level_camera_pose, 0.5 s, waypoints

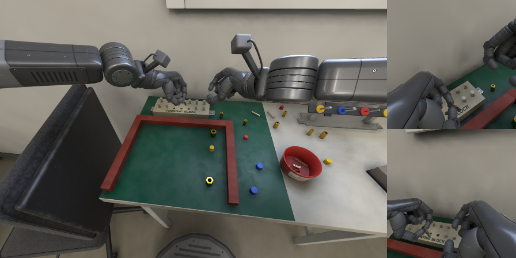R 38 272 360, -66 73 15, 16 -6 99, 12, tips 18 28 106, 18 66 108, 7 44 74, -10 40 66, -22 39 59. L -39 323 398, 43 90 -9, -33 6 -94, 0, tips 18 -35 106, 19 -53 108, 6 -44 63, -10 -42 56, -22 -41 51. Base. Camera 407, -1 76 65, 100 2 0
R509568340434573515516494599012t500500500i500500500m500500500r500500500l500500500 L490581350543590491467506406000t500500500i500500500m500500500r500500500l500500500 B500500500

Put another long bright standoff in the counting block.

R509568340434573515516494599011r500500499 L480590358505600506444508418000t501495498i501505497l501500500
